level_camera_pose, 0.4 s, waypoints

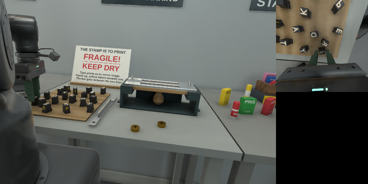R -351 220 563, 0 100 0, 5 0 -100, 27. Base. Camera 251, 2 31 95, 100 -6 0
R412555391500600500505500400027 B500500500

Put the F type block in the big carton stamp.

R412557391500600500505500400027
